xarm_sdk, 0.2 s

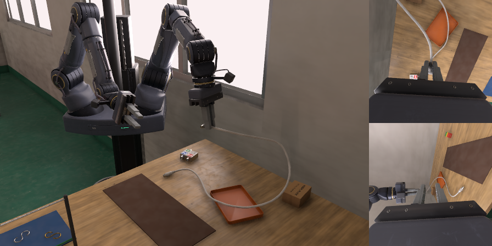R 498 175 191, 78 60 -19, 1 -32 -95, 26. L 573 412 208, 16 12 -98, 77 -64 4, 9. Camera 1494 346 632, -91 -1 -41, -1 100 -2
right.set_servo_cartesian([497.9, 175.3, 190.6, -101.4, -14.7, -49.4])
right.set_gripper_position(199)
left.set_servo_cartesian([573.2, 411.7, 207.9, 177.5, -11.4, 50.7])
left.set_gripper_position(72)

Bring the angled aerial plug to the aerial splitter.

right.set_servo_cartesian([501.7, 184.6, 189.0, -97.9, -13.4, -51.5])
left.set_servo_cartesian([569.6, 355.9, 200.3, 174.6, -3.5, 56.1])
left.set_gripper_position(0)
